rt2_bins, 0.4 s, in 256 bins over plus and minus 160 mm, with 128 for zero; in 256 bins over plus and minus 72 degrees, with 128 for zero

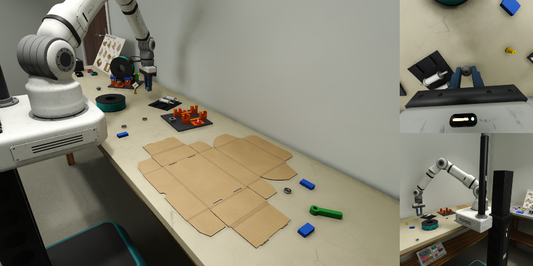R 545 346 886, 0 1 -100, 5 100 1, 24. Base. Camera -55 -822 1294, 57 68 -46, 78 -62 5

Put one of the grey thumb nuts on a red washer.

0 137 63 133 128 128 118 255 128 128 128
